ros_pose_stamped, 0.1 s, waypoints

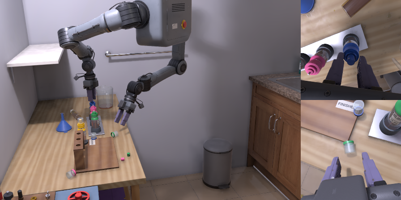R 182 182 74, 15 54 -83, 96 -27 0, 46. L 465 97 145, -1 0 -100, 26 -97 0, 30. Base. Camera -843 1400 717, 53 -79 -31, -84 -55 -3
right_pose: {position: {x: 0.1819, y: 0.1825, z: 0.0740}, orientation: {x: -0.761, y: -0.578, z: -0.234, w: 0.178}}
right_gripper: {position: 0.0462}
left_pose: {position: {x: 0.4653, y: 0.0972, z: 0.1446}, orientation: {x: -0.991, y: -0.131, z: 0.003, w: 0.002}}
left_gripper: {position: 0.0297}
base: {forward: 0.0000, left: 0.0000, turn_left: 0.000}

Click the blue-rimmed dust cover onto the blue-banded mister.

right_pose: {position: {x: 0.1819, y: 0.1821, z: 0.0750}, orientation: {x: -0.760, y: -0.578, z: -0.237, w: 0.181}}
left_pose: {position: {x: 0.4597, y: 0.1035, z: 0.1726}, orientation: {x: -0.991, y: -0.131, z: 0.000, w: 0.001}}
left_gripper: {position: 0.0388}
base: {forward: -0.0001, left: 0.0001, turn_left: 0.000}
